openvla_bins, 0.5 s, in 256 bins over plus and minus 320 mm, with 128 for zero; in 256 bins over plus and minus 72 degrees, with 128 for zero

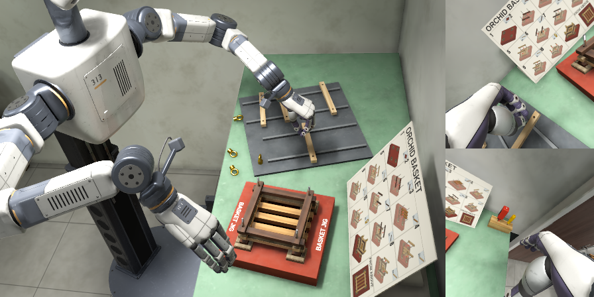R -35 191 913, 12 70 70, 86 28 -43, 96, tips 15 -12 123, 21 106 124, 4 106 125, -13 107 122, -28 104 102. L 255 -55 1498, 12 71 70, -92 -18 34, 0, tips 15 -43 124, 24 -52 125, 6 -51 125, -9 -40 61, -21 -39 55. Base. Camera 1198, -12 -70 -70

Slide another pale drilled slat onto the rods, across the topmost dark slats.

128 128 128 128 128 128 255 128 128 128 128 128 128 128 128 128 128 128 128 128 128 128 140 125 152 125 111 111 67 128 136 129 128 121 128 128 121 129 128 128 130 128 128 130 128 128 128
